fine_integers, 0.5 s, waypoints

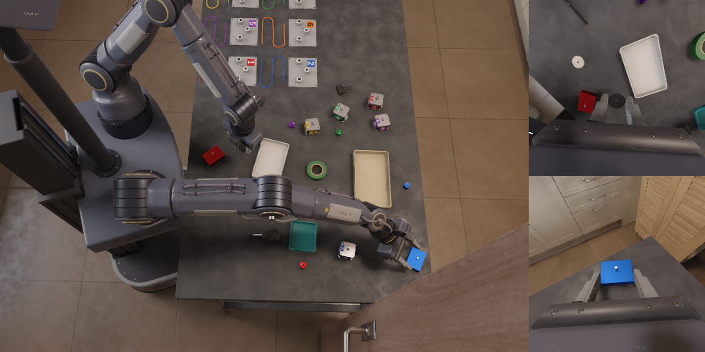R 746 -514 26, 53 -53 -67, -71 -71 0, 60. L 376 -60 107, 0 0 -100, 52 -85 0, 31. Base. Camera 246 -654 1382, 12 35 -93, 95 -31 0
74627,-51389,2617,24180,-9952,10741,5961,37578,-5976,10742,-30191,-8514,8,3094,0,0,0

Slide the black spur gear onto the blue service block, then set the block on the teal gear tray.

74669,-51290,3667,24181,-9970,10771,4961,38137,-6322,10867,-30141,-8642,22,0,-12,2,-1
